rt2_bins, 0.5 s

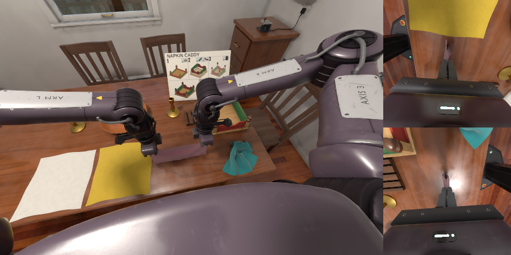R 378 -118 140, 0 0 -100, -100 1 0, 2. L 382 94 139, -1 -1 -100, 100 -2 0, 2. Base. Head -12 56. Camera 125 -15 665, 54 -12 -83, -21 -98 0

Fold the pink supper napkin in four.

0 128 128 128 128 128 128 255 128 128 128 128 128 128 255 128 128 128 128 128
